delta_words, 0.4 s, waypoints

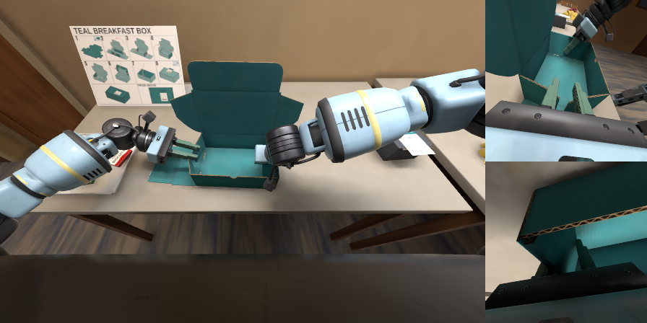R 92 443 313, 2 89 45, -100 0 5, 36. L -152 405 319, 94 34 -5, -5 -1 -100, 27. Base. Head 0 55. Camera 480, 0 82 57, 100 0 0

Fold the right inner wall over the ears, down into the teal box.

R right 3 tipright 1 open 3 L down 5 near 1 tipaway 0 open 1 B500500500 E500500
